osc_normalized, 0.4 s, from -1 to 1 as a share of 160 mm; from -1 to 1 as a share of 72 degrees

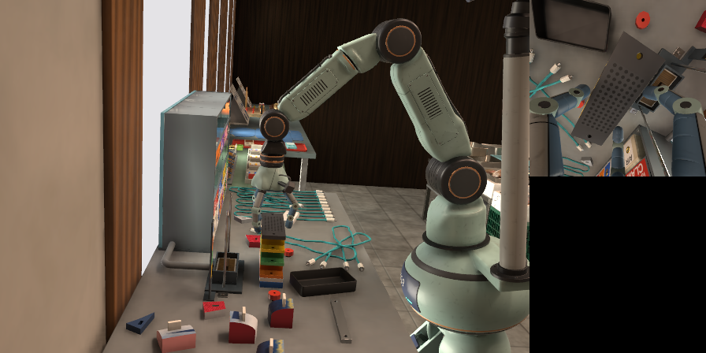R 435 18 141, -1 2 -100, 100 1 -1, 84, tips 0 -53 147, 42 24 147, -42 25 147. Base. Camera 468 1254 577, -1 -97 -25, -100 0 7

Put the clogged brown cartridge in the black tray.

[-0.005, -0.003, 0.013, 0.000, 0.000, 0.000, -0.37, 0.000, -0.007, 0.000, 0.018, 0.007, 0.004, -0.014, 0.007, 0.000, 0.000, 0.000, 0.000]
